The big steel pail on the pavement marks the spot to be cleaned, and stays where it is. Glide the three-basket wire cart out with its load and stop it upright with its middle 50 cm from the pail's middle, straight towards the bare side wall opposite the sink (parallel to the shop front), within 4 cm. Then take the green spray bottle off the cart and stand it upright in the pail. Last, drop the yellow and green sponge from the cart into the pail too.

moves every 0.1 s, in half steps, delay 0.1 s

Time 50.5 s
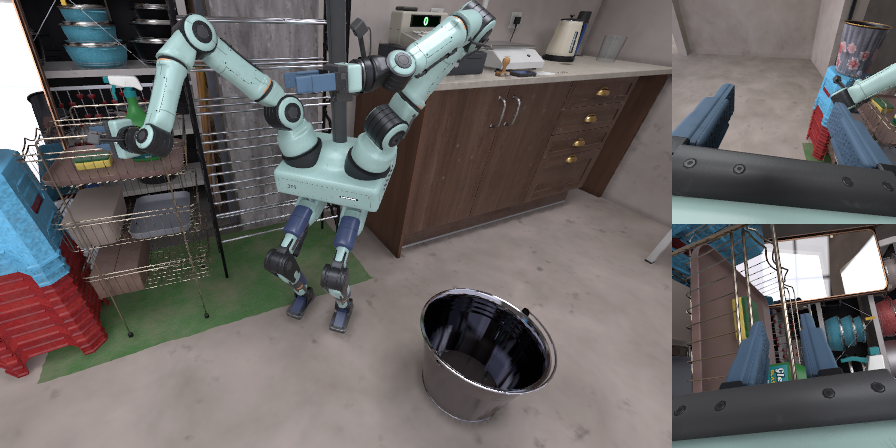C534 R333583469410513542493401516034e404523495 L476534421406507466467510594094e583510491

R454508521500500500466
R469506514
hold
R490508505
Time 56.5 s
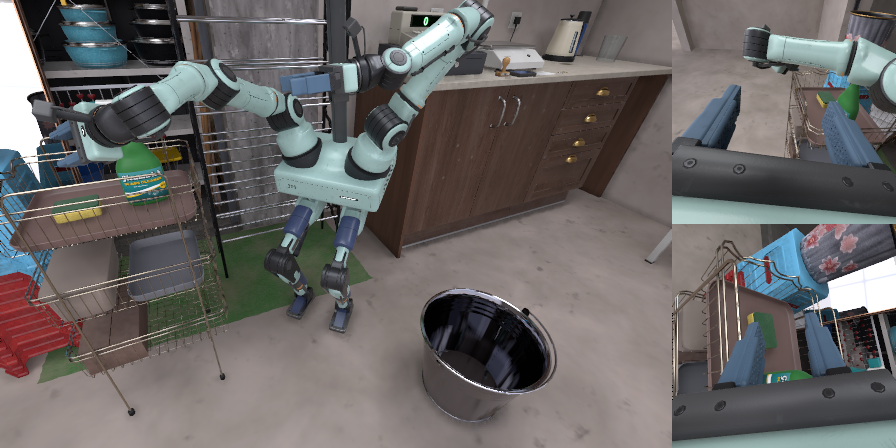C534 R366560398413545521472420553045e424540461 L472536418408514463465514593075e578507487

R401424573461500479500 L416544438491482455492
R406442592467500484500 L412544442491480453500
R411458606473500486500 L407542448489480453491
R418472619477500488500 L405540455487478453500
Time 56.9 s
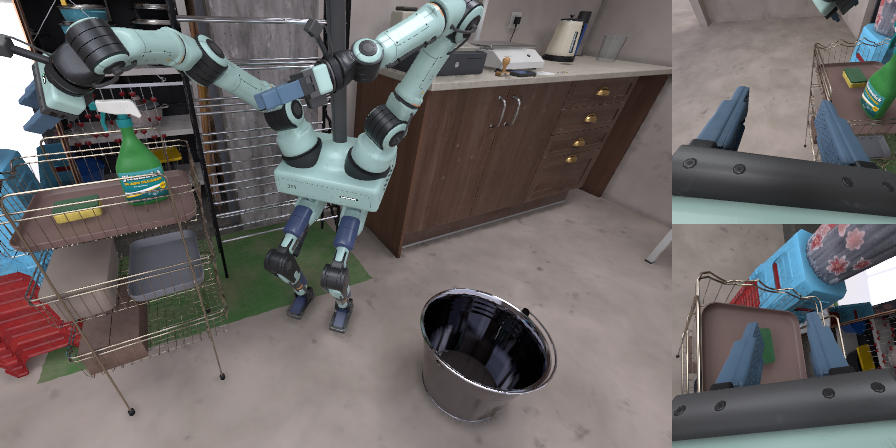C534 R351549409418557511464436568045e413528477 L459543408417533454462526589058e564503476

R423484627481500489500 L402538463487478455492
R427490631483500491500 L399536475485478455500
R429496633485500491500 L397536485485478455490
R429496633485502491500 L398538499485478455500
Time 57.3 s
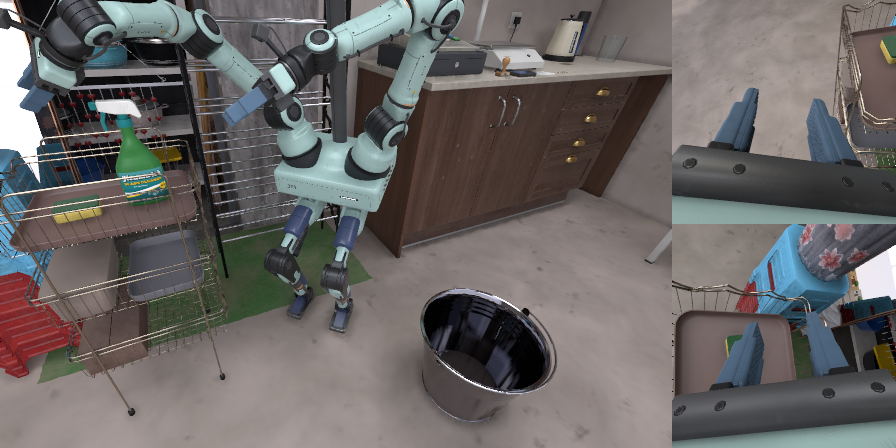C534 R339546428421562504461445574045e411516497 L444549403433548444461541582040e548503465

R429498633485502491500 L399540513485476457492
R435506634485502491500 L400544529485476457500
R447518635485500491500 L401548541487476461500
R473542628486500493500 L403556547488480467500
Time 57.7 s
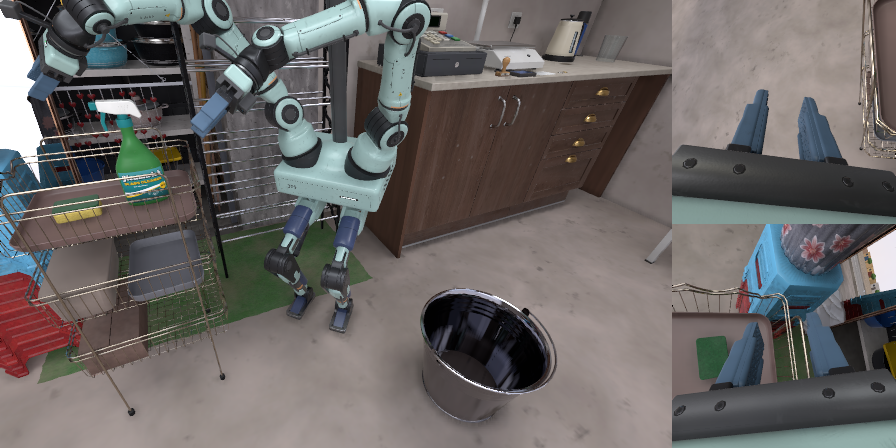C534 R328547448424565500459453578045e416508510 L429555405452557433463556574032e526506459

R502566618488500493500 L403562547492484477500
R533590599 L405566544e373542511
R557604582 L405568540496496494497
R572612565e563474514 L405568536
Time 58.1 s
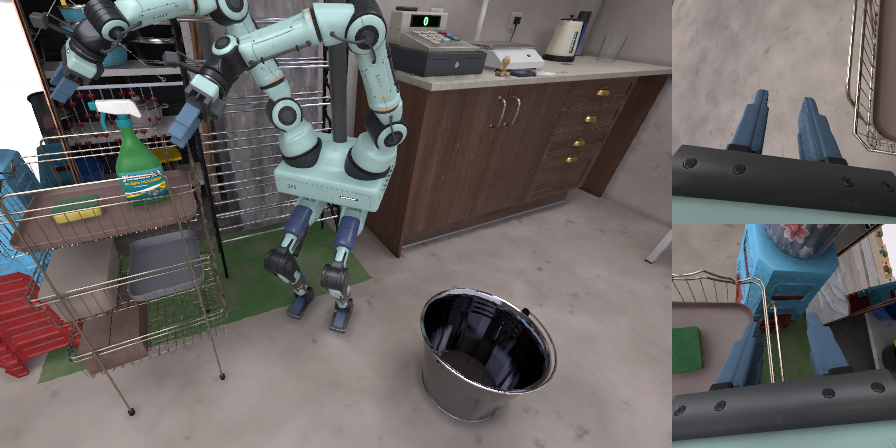C534 R328556465426567496458459581045e427502517 L414564411465559427464563568032e506512460

R575608553 L407566534
R565594543 L420558529500500500500
R552574532 L436546524
R535546518 L459530515
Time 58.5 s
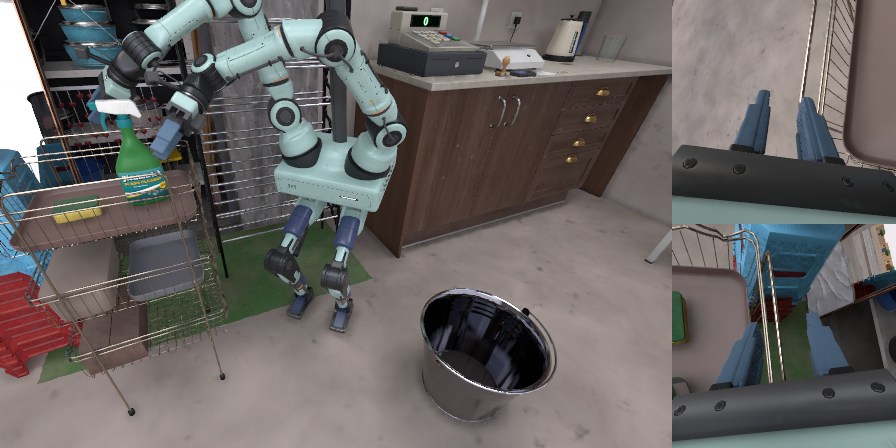C534 R338571473426568496458459581045e434499518 L401574416466559427465564568029e492520462

R519524509
hold
hold
hold
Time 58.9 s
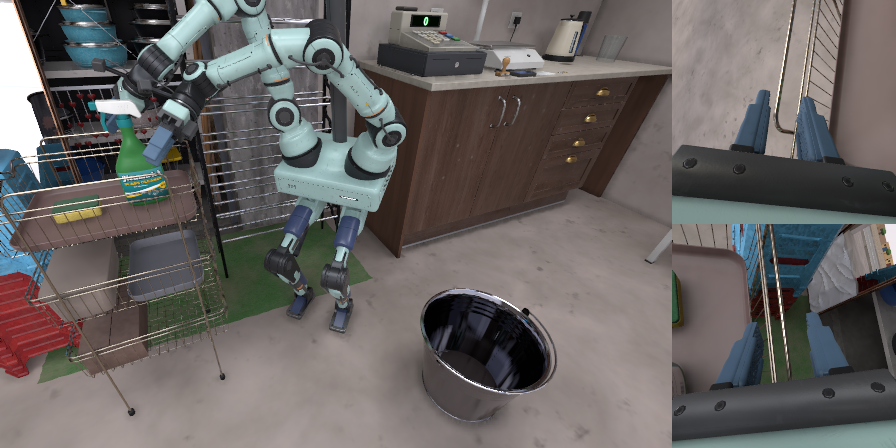C534 R341576475427568496458459581045e435499518 L397577418466559427464564568029e490522462

R500502500
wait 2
R498514504500502500500 L503510484
R494526506500504500500 L504520470500502500500
R483538507 L501532456
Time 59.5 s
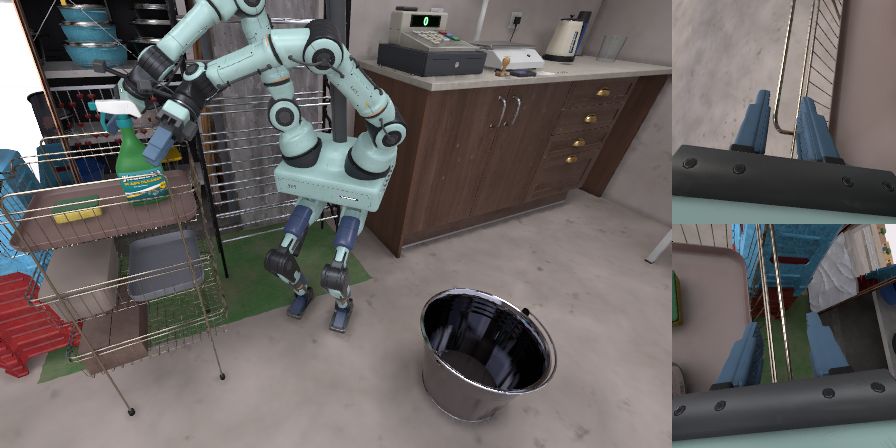C534 R341577475427568496458459581045e434499517 L397577417465559427465564568029e490522461

R472542502 L493536451
R464542502 L485538451500502500500
R460540499 L481538453
R464536500 L481536457
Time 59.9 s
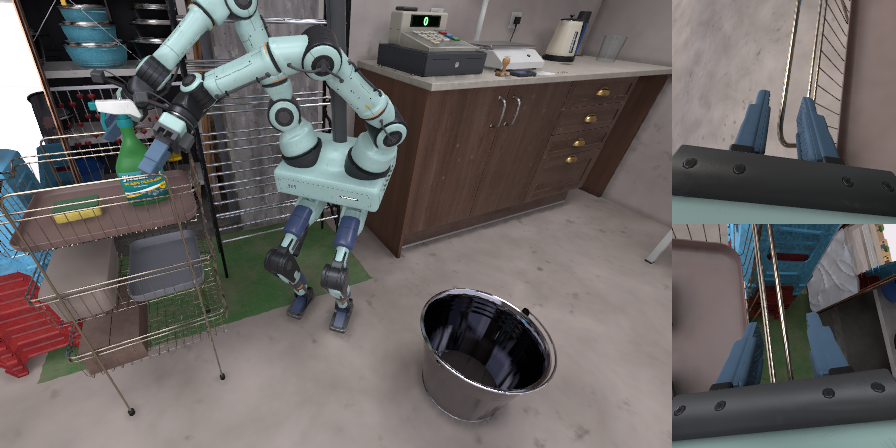C534 R337583475427568497459459582045e428501516 L396583409465559427465564569029e488526458

R470528498 L482530465
R478518498 L488520477
R488510501
hold
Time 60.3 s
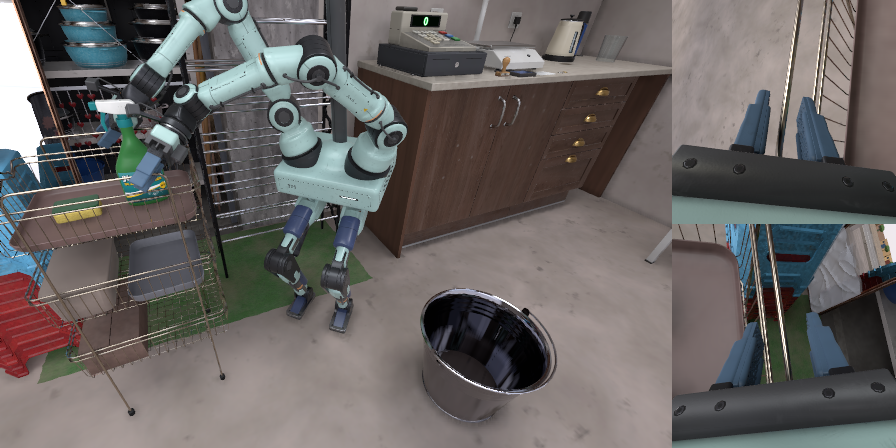C534 R333587475427568497459459582045e423503515 L394587405464559427466564569029e486530457

R498500502500500500460 L500500498500500500471
R500500500500500500460 L500500500
R500500500500500500460
L500502502
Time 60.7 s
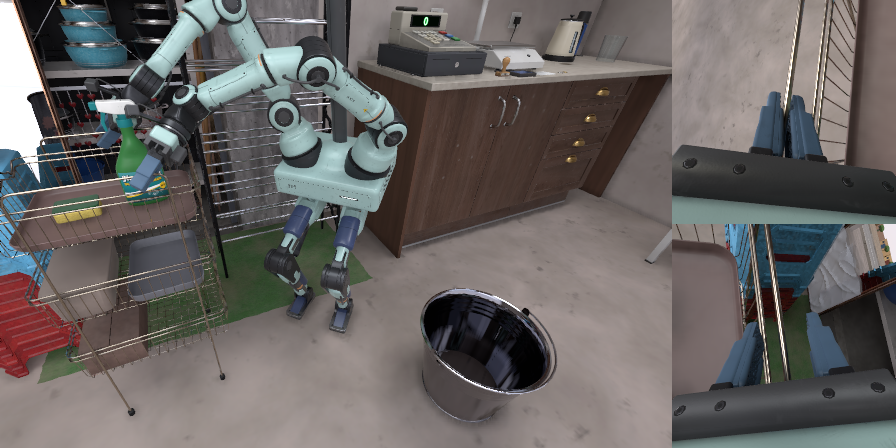C534 R332587475427568497459459582045e423504515 L394587405464559427466564569010e485530457

hold
hold
R500500500500500500469
hold
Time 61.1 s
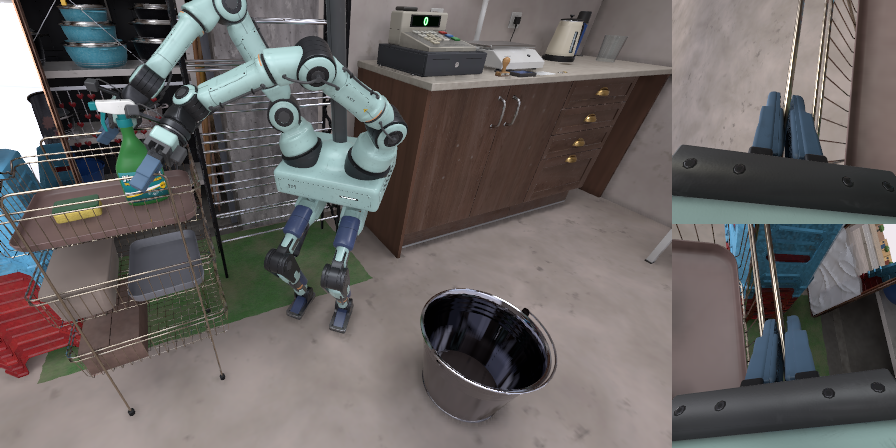C534 R332587475427568497459459582010e423504515 L394587405465559427466564569010e485530457

hold
L500496502
R500498500 L500492502
L500486502
R500496500 L500478502
L500472502
R500494500 L500468502
L500468502
hold
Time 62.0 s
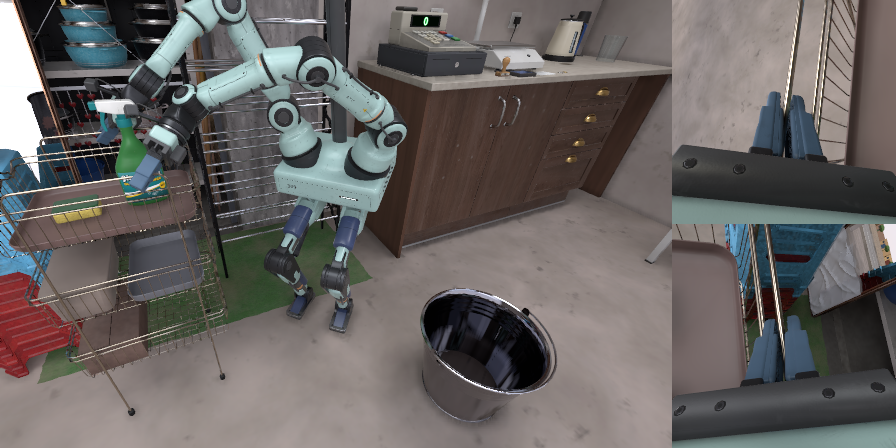C534 R332587475427568497459459582010e423503515 L393586405464559427466564569010e485530457

hold
hold
hold
hold
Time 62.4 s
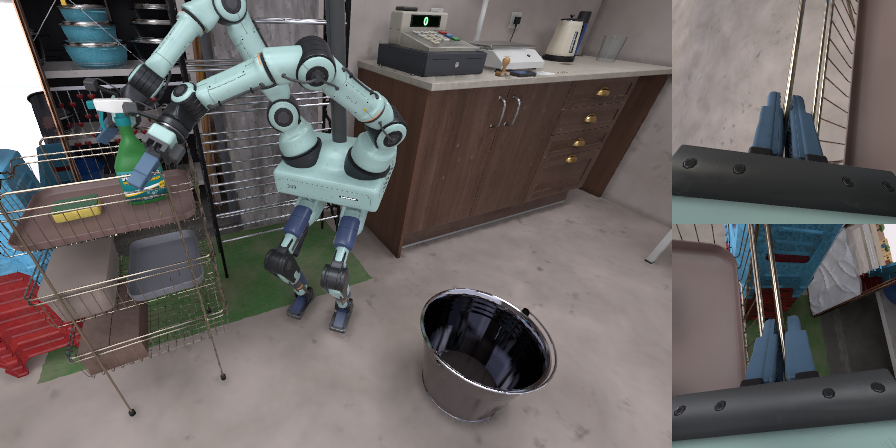C534 R332587475427568497459459582010e423503515 L393585404464558427465564569010e486530457

R515496485 L517480489
R528496468 L532480472
R548496443 L552480449
R563496424 L569480431
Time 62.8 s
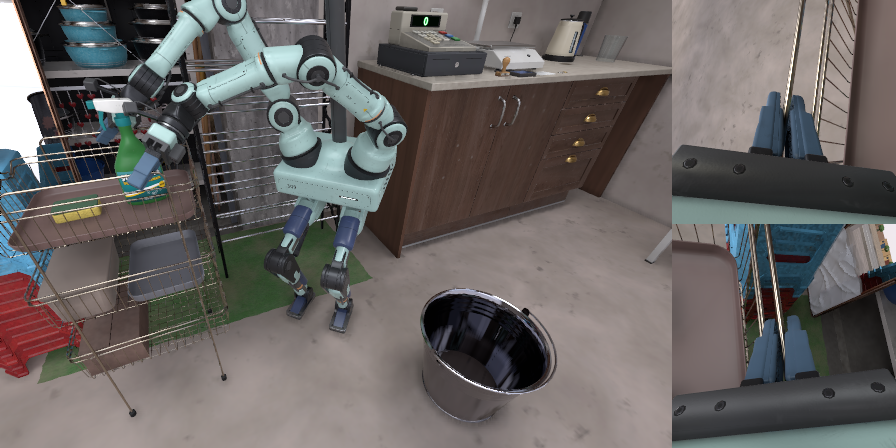C534 R334587473427568497459459582010e423503515 L394585403464558427466564569010e488529455

R576498409500498500500 L586466416500498498500
R583498393 L597470404500496498500
R588500388 L601470399
R592502386498496500500 L604474393
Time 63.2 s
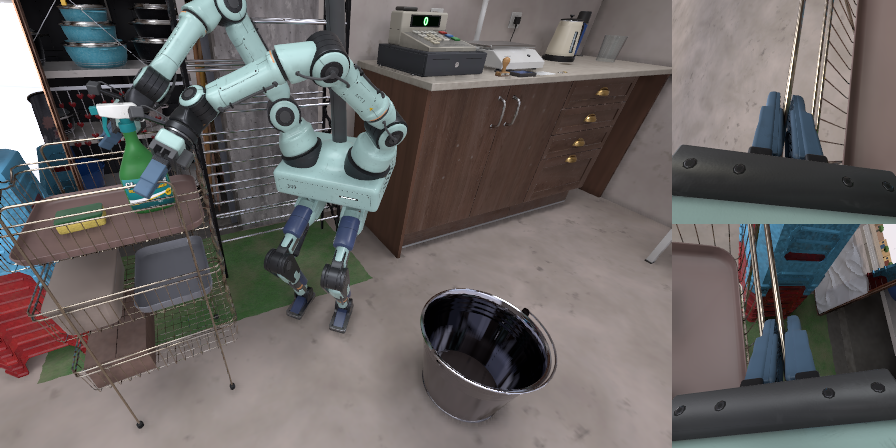C534 R344586460427568497459459581010e421505513 L405584390465559427465564569010e497525450

R592502384 L604478391
R592502384 L604480389
R592502382 L606480389498496500500
R592502384500498500500e442560434 L606480389
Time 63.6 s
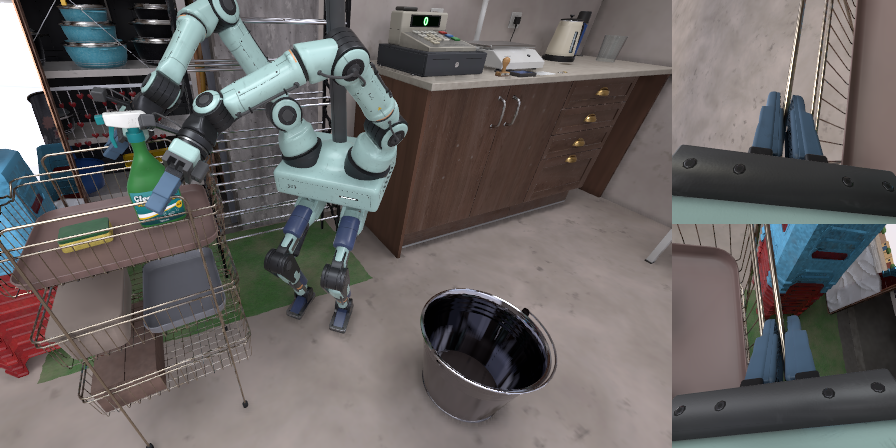C534 R357586443427568496458459581010e415509508 L419584374465559427465564569010e506524444

R592504384 L606480391
R594502384500498500500 L606480391
R594502386 L606480393500496498500
R596502388498498500500 L608480393
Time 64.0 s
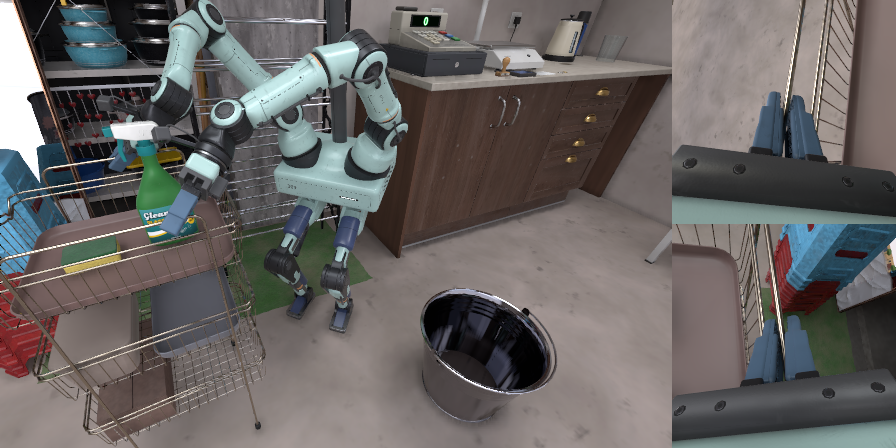C534 R371586426427568496457459580010e408519496 L433584358466559427464564568010e514525439

R602502393 L613480399
R607502399500496500500 L619480406498498500500
R615502408 L626478414
R620502416 L632478423498496500500
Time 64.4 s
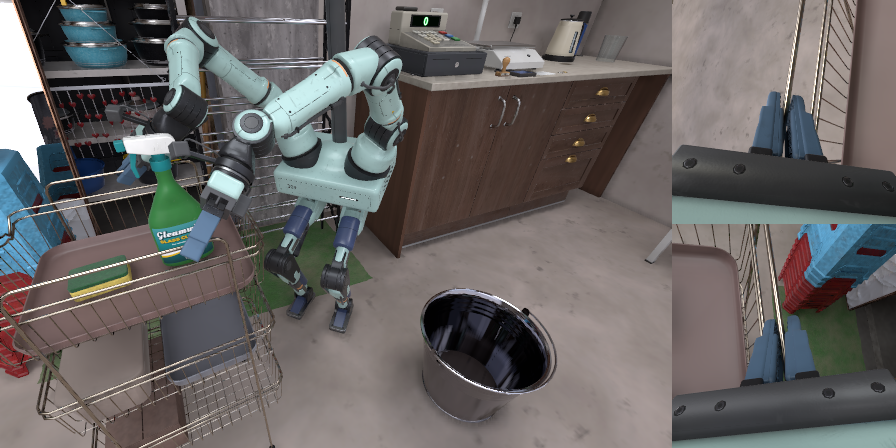C534 R385586410427568495456459580010e409528482 L448584343467559427463564568010e522528435

R627500429 L637476433
R632500439498498502500e556544418 L642474444
R636498451 L647474456
R641498462498496500500 L651472468498498500500
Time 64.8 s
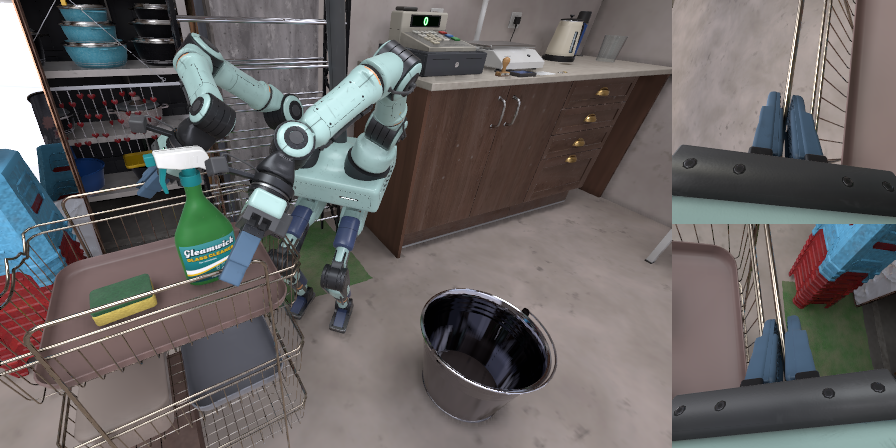C534 R404587399427568494455459580010e417534469 L468585332468560426462563568010e532528432

R640498475e586506448 L652474480
R643496486e595492458 L653474490496498500500
R645494496500498500500e604480469 L652474500496498500500
R646494504e608478477 L652474506
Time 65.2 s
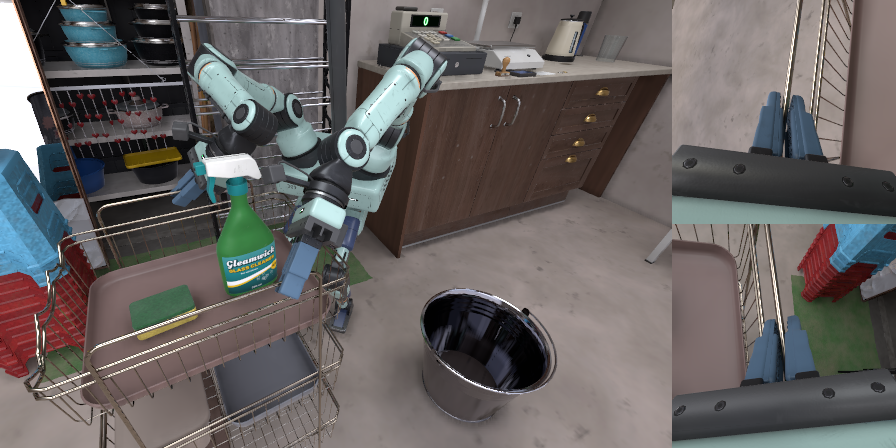C534 R424587394427568493454459579010e430535461 L489584329468560426462563567010e545525435

R646492510500498500500e608480481 L652476510498498500500
R645492514e607486485 L651478514498498500500
R645492516500498500500e609490489 L649478516
R645494516e613494494 L649478516496498500500
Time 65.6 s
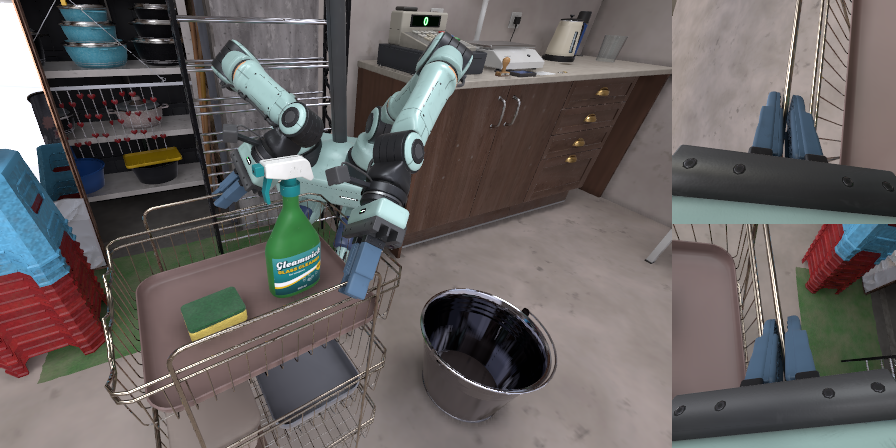C534 R446587395427568492454459579010e446533458 L511584330469560426461563567010e559524439

R645494516500496498500e617498496 L649478516496498500500
R643494516e620502502 L647478514
R633492515e610510504 L637478513496498500500
R621492514e604516505 L625478513e586532532
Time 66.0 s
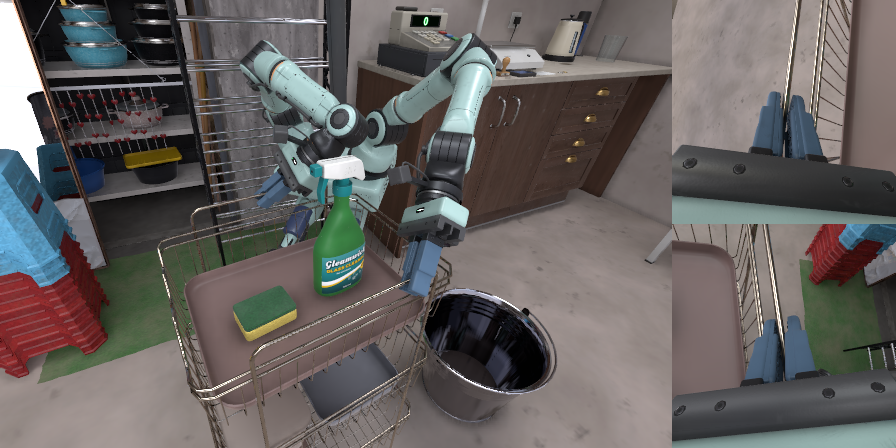C534 R466587396427568492453459578010e464534458 L533584332470560426461563567010e574526445

R599494513500498500500e588516506 L603478511e570530527
R580492509e572516507 L584482510498498500500
R560494508 L564484506
R543494509 L546488505
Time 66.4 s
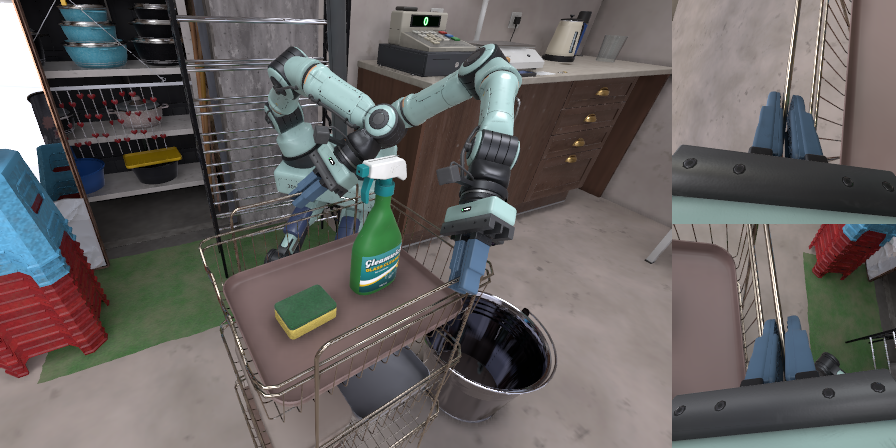C534 R482587397427567491453459578010e476537458 L548584333470560425461563567010e583530448

R524496506 L524498502
R508496507 L506506502
L498506502
hold
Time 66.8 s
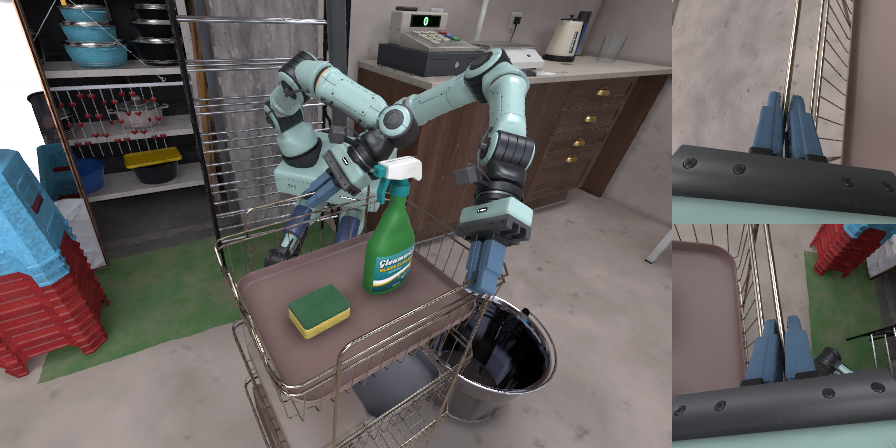C534 R486587398427567491453459578010e478538458 L552584333470559425461564566010e585531449

hold
hold
R498498504500498498530 L500516502500498500518
R500494504 L500512504
R512478505 L507500519
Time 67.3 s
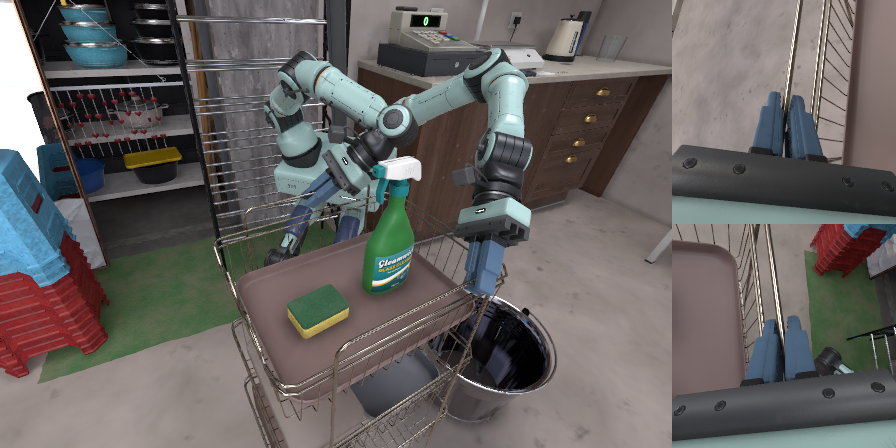C534 R485587398427568491452459578031e478537458 L552585333471559424461565565027e585531448

R522462503e529494514 L514478537502500502500
R530438506e539486523 L522460558e528476558
R523422514498498498506e532468532 L525444570506500504512e535474571
R483428519492494495500e479434539 L523432568511500511500e538484565
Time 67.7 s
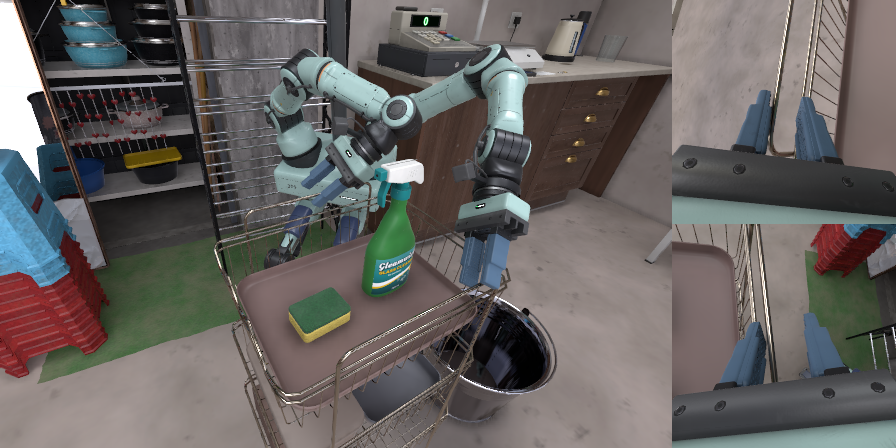C534 R488581399427568490452459578046e482535461 L554582339471559425460564565039e588528455

R436444524488492493505e425404547 L518424559521500517512e539502551
R392450531484490493500 L514418553530498524500e540522531
R369466533483488489505 L511410549536498531510e533530510
R359474532483488489500 L513410545540498533500e526534496
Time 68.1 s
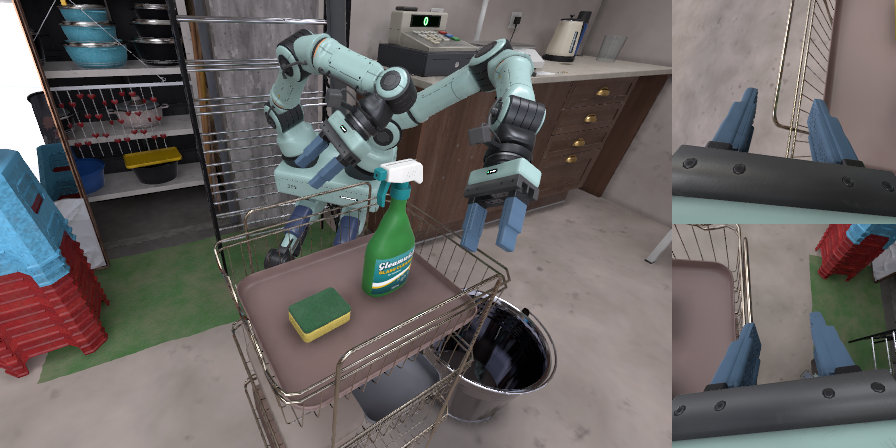C534 R480572402430569483447466578056e469521469 L556571348466563431455554571062e593529461

R355474534483488489505 L509410545542498535506e515534481
R355474536483486489500 L492408552542500535500e508530476
R355474536483486489505 L474412562542500535505e499516480
R355474536483486489500 L443424574538500531500e498502494
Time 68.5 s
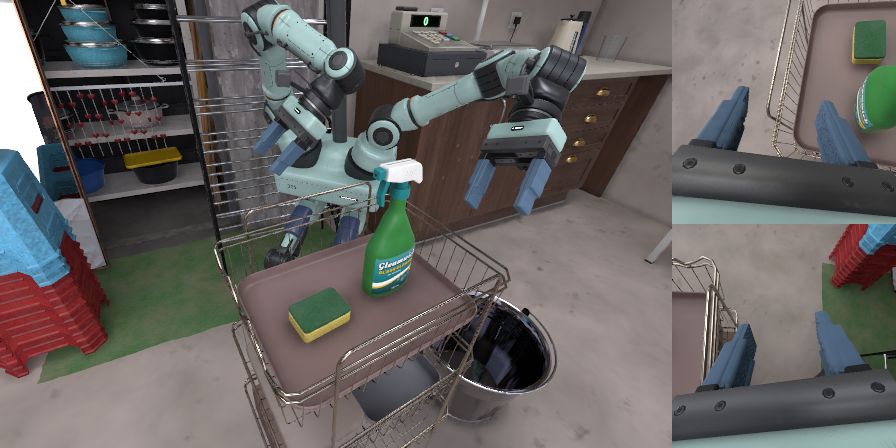C534 R458568407436571472440476577066e448509482 L557557354455570444446529579073e595533459

R355472536483486489504 L414438584532500526503e501492510
R355472536483488489500 L392452589525500520500e500482522
R355472536483488489500 L384464586519500515500e500476530
R359472534483488489500 L395474575515500511500e496474528
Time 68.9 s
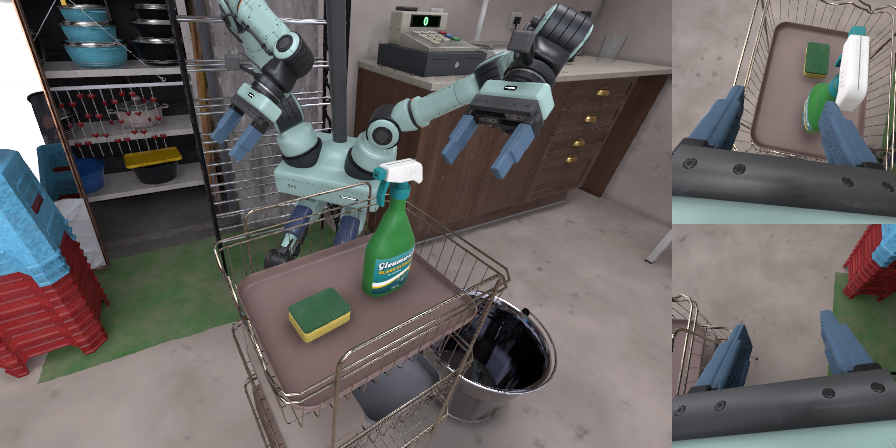C534 R437564412442572461434487574070e433503500 L545548367445571456444508582076e595531461

R365474533483488489500 L416482560511500509500e494478524
R386478528485488491500 L445488540
R410482522488490493500
R441486514492494495500
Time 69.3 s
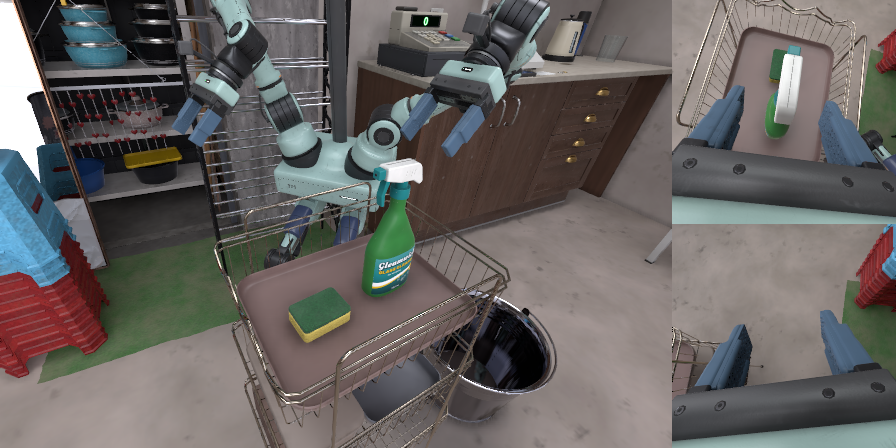C534 R417560417449571451429497570070e425503516 L532545376442571460443501582076e594528464

hold
hold
hold
hold
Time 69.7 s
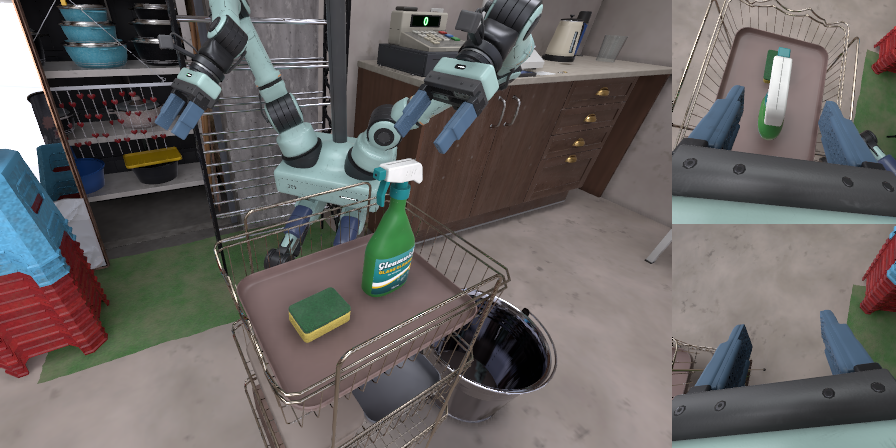C534 R412559418451571449427500569070e424503520 L531544376442571460443500582076e594528464

R500500500 L499518492500500500497
L497538484500502500490
L486554477
L476560472500502500494
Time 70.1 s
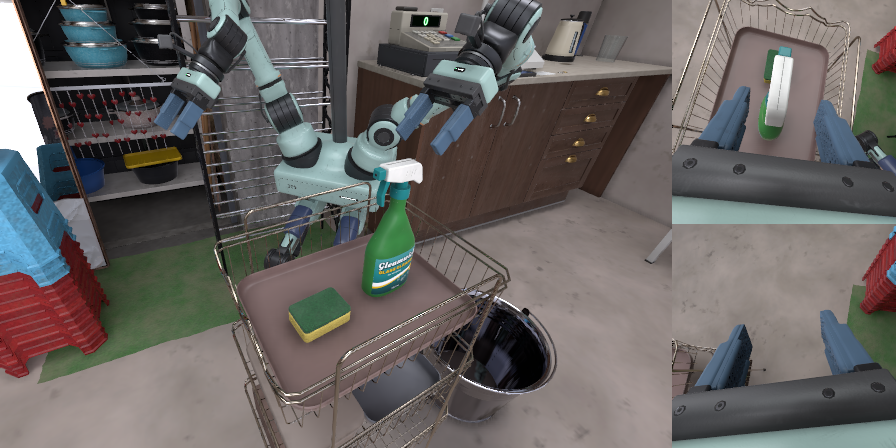C534 R412559418451571449427500569070e424503520 L531547375442571460444500583066e595530463

L464560471
L460556471
L462548473
L469536478
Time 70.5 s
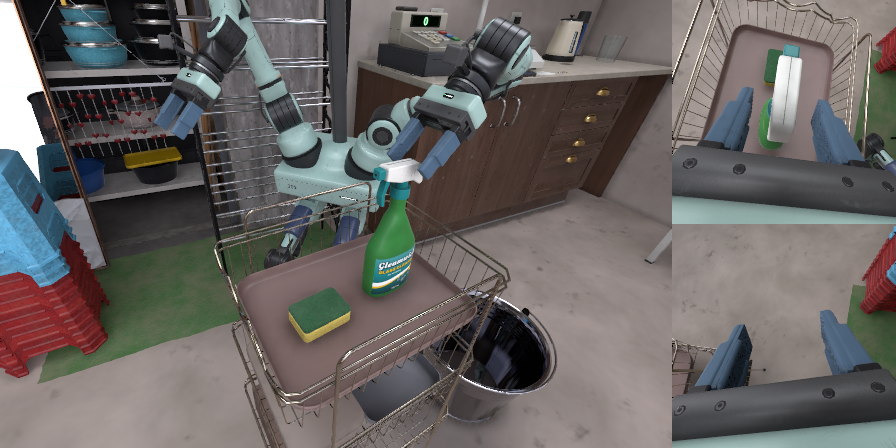C534 R412559418451571449427500569070e424503520 L526556371441571461444500583060e593532458

L481522487
L490512493
hold
L498502500500500500460
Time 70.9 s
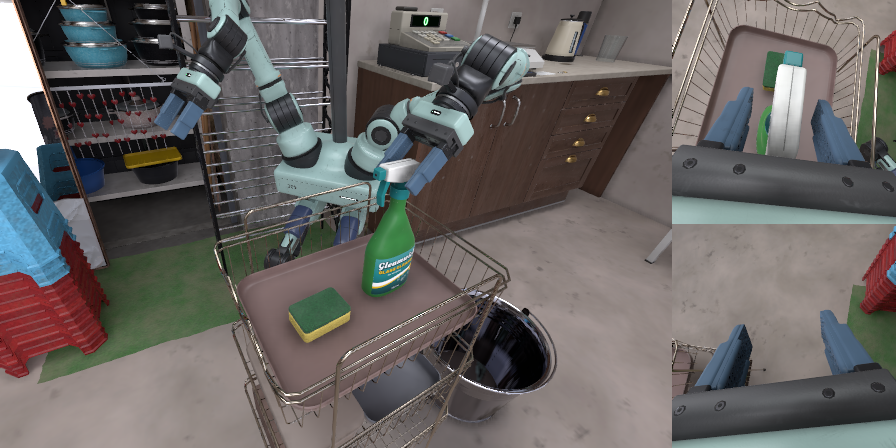C534 R412559418451571449427500569070e424503520 L523560369441571461444500583060e592532456

L500500500500500500460
L500500500500500500460
L500500500500500500472
L500498500
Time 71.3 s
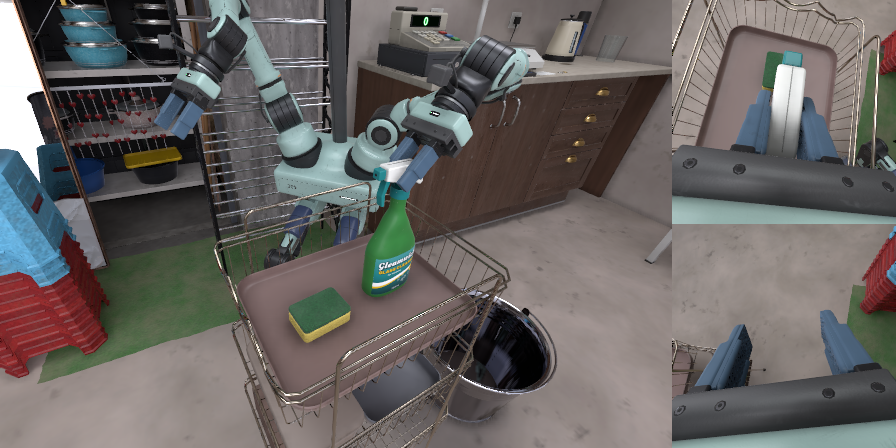C534 R412559418451571449427500569070e424503520 L523560369441571461444500583028e593532456

L500486500500500500500
L500472500e490486501
L500454500
L498440500
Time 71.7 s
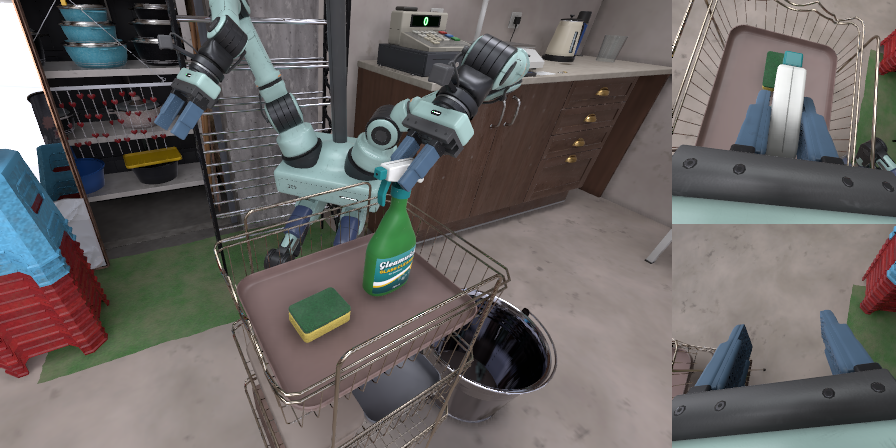C534 R412559418451571449427500569070e424503520 L523558368441571461444500583028e591531456

L500440502e490496493
L502450500e495504490
L500464500
hold
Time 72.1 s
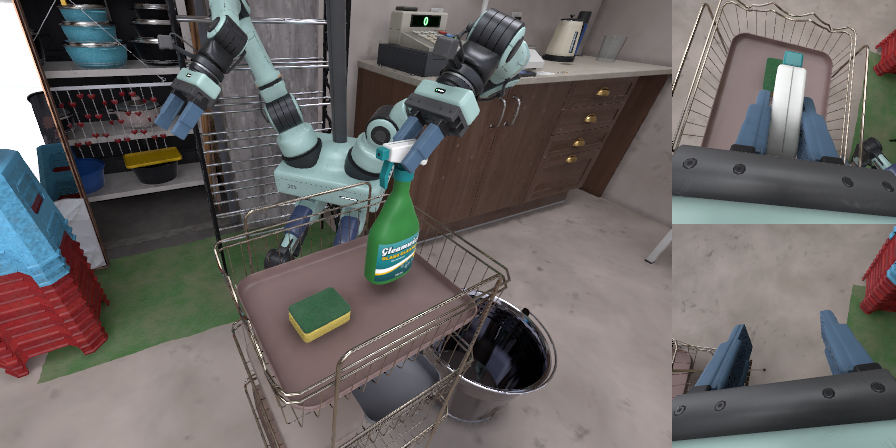C534 R412559418451571449427500569070e424503520 L523550368441571461444500583028e590531455

hold
hold
hold
L510476507
L519452513
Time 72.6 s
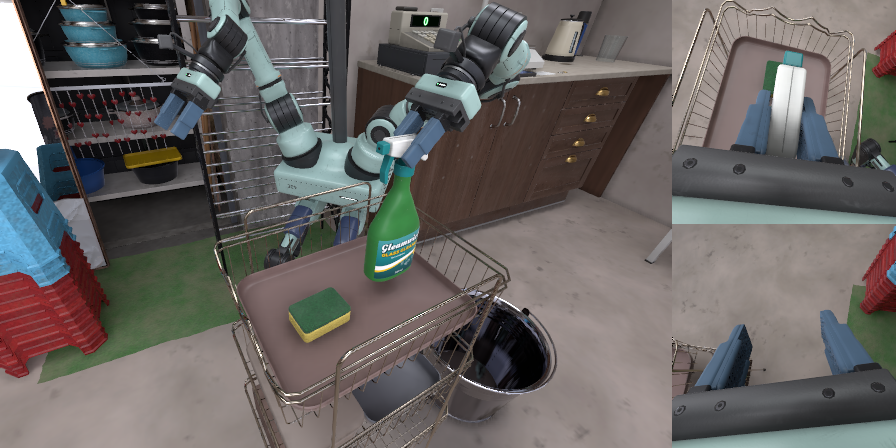C534 R412559418451571449427500569070e424503520 L523549368441571461444500583028e590531455

L533418520
L544394527
L564382532498498500500
L586386534498496502500
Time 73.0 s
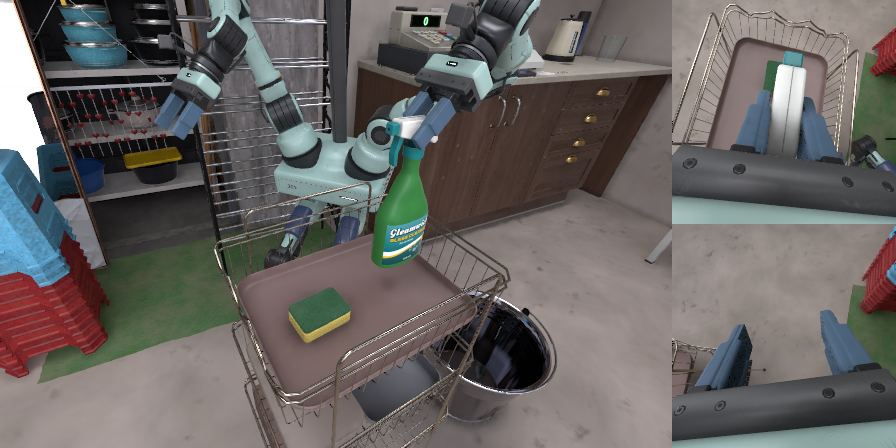C534 R412559418451571449427500569070e424503520 L528538371442571461444500583028e588528457

L612412534498494502500e512486533
L634442531498490502500e525498538
L650468528498488502500e537508541
L659484527498488502500e540516537
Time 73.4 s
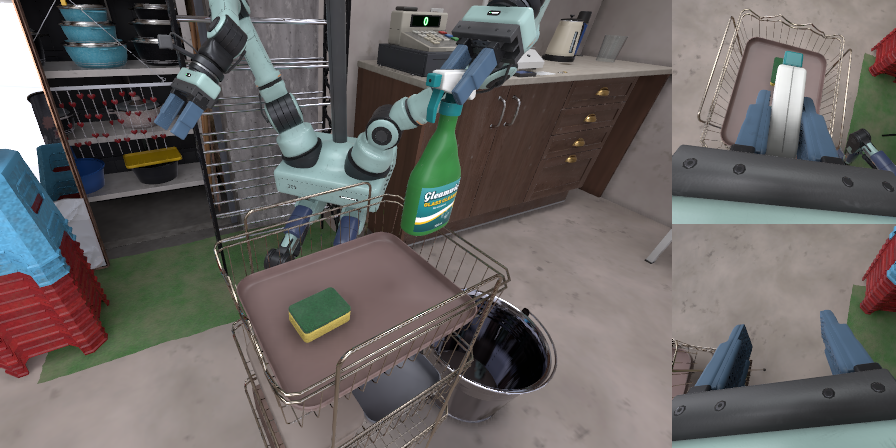C534 R412559418451571449427500569070e424503520 L544526376443571459442500581028e591526462

L661492525500488502500e534520532
L661498525500486500500e530518526
L661506527500486500500e526518524
L660516529500484500500
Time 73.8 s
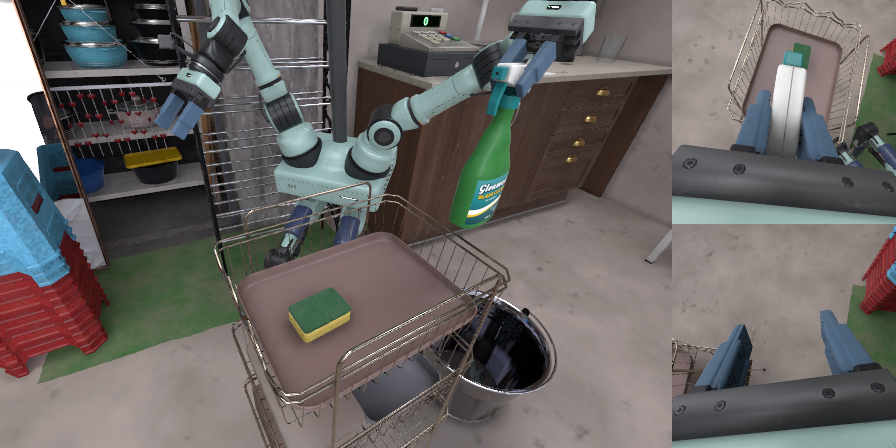C534 R412559418451571449427500569070e424502520 L567525379446571455436500577028e596529466

L654534531500482502500
L648552532500482502500
L634576533500480500500
L618594534500480500500
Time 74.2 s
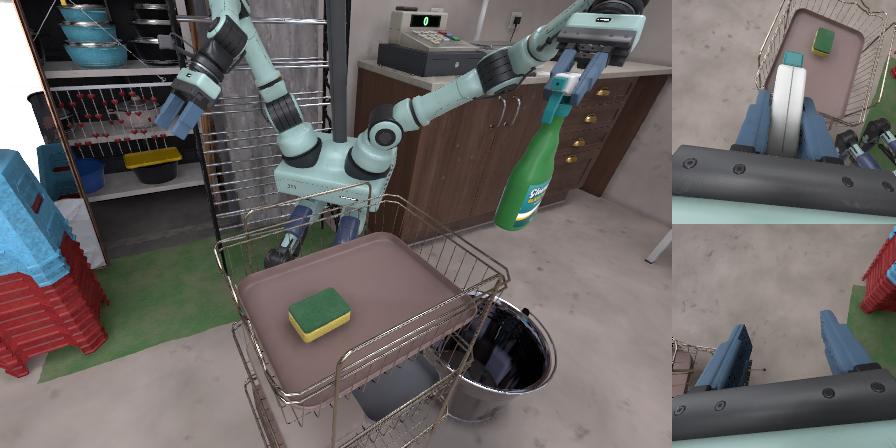C534 R412559418451571449427500569070e424503520 L590530384450571450430500571028e602534471

L602612535500478500500
L588624536500478500500
L580632536502478500500e548568589
L576634535502478500500e540568585
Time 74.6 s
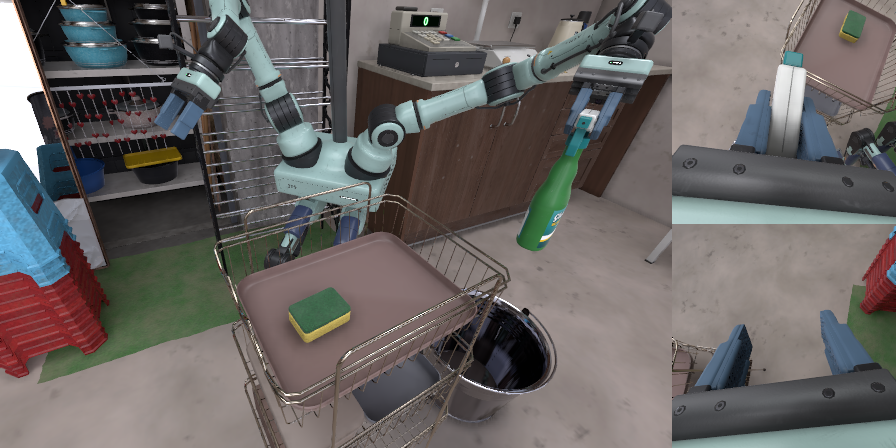C534 R412559418451571449427500569070e424503520 L606547388456570444422501563028e611545484

L574634535502480500500e533568576
L572634535502480500500e527570572
L572636537502480500500e521568568
L572636537502478500500
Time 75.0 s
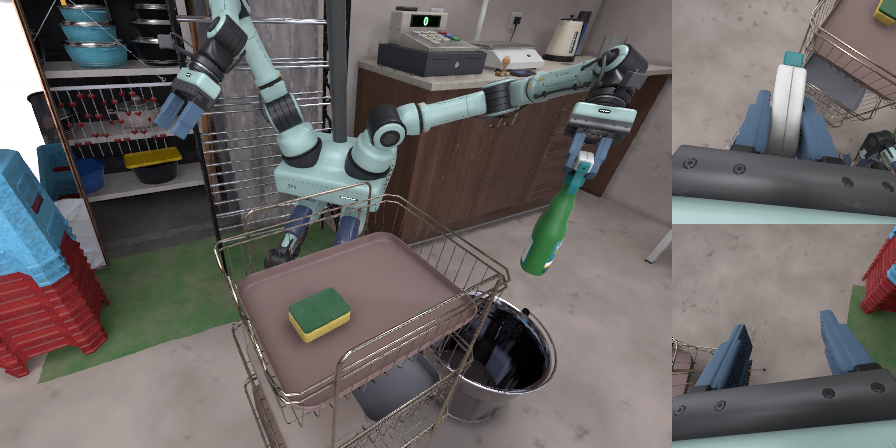C534 R412559418451571449427500569070e424503520 L617568393462570440416501554028e616555495

L570636537502478502500
L568638535502478500500
L562640534500478500500
L556642534500478500500
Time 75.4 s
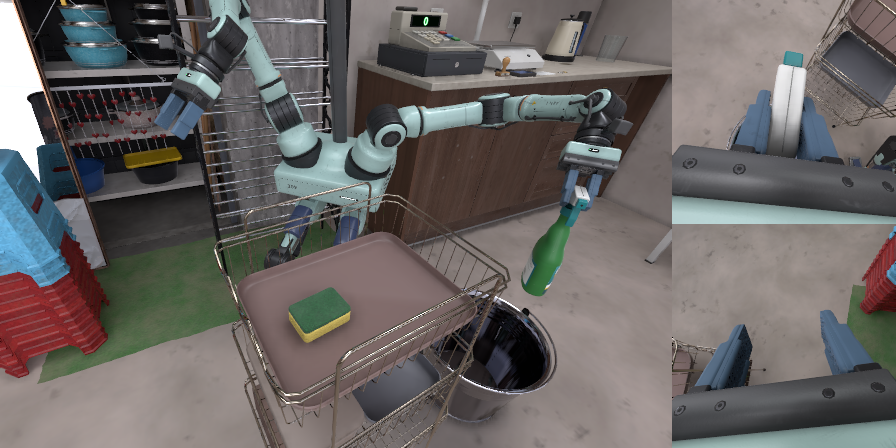C534 R412559418451571449427500569070e424503520 L628589398469570436410500544028e618566504

L548644533500476500500
L538646531502476502500
L528650530502474502500
L516652529502474502500
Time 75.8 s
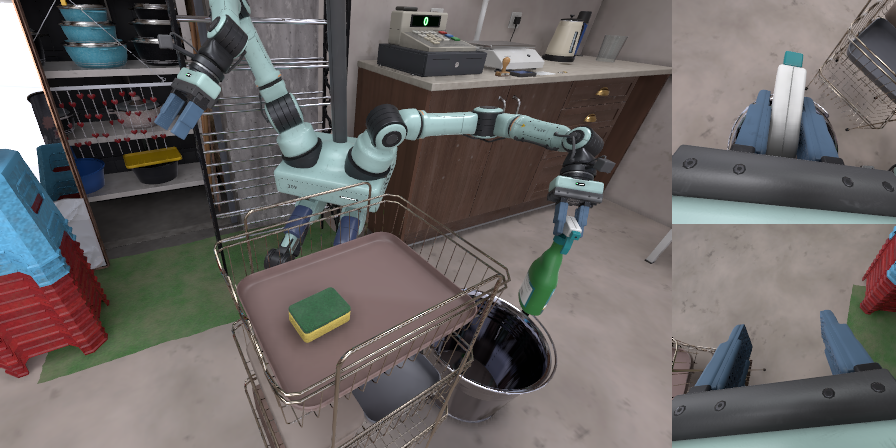C534 R412559418451571449427500569070e424503520 L635612402478570432405501532028e618577511

L504652526502474502500
L494652526502474500500
L486652523502476500500
L485652521502478500500
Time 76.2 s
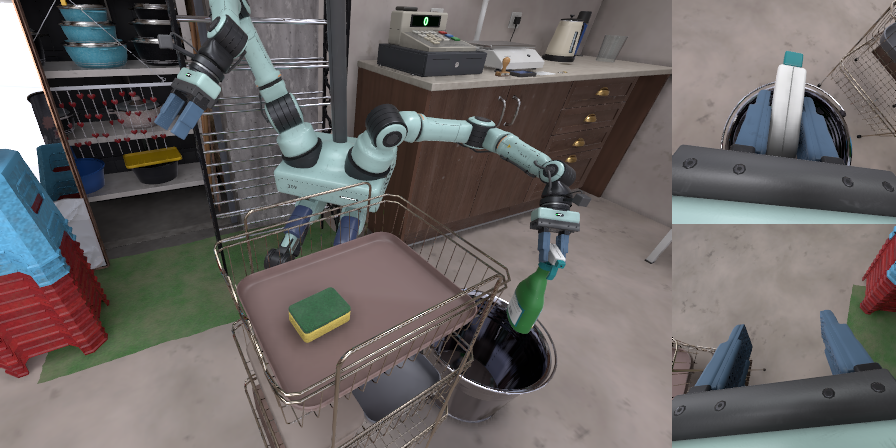C534 R412559418451571449427500569070e424503520 L637635406487570430402500519028e616587517

L485652517500482502500
L487652513500486502500
L489654509500490502500
L493654508
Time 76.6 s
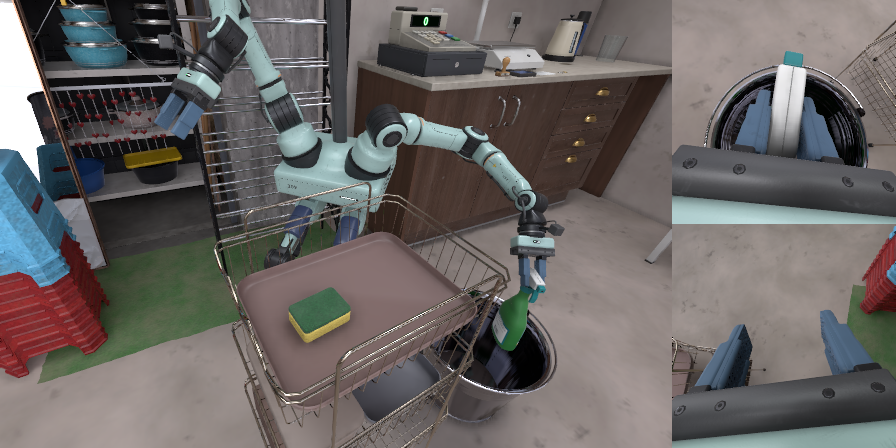C534 R412559418451571449427500569070e424503520 L635659408494570429400500509028e613598517

L498656506502496500500
L498656504
L498656504e467592452
L498656504e468584442
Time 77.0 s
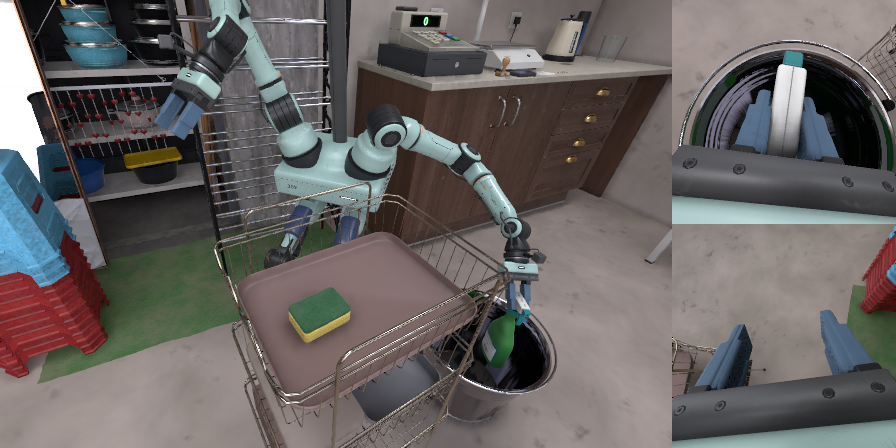C534 R412559418451571449427500569070e424503520 L634683408495570429400500507028e609613512

L498654504e467578432
L500648504e463572423
L500630504e465562423
L502606502e465552427
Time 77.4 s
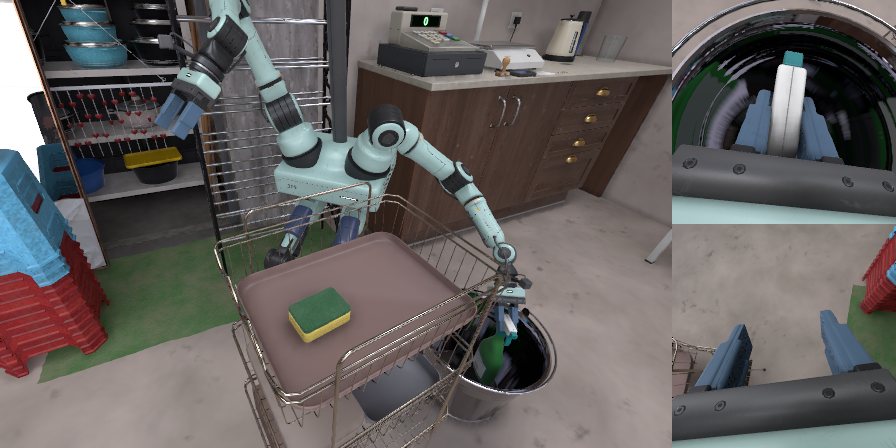C534 R412559418451571449427500569070e424503520 L634706408495570429400500507028e603625502

L500580502
L502558502
L500542502
L500534504
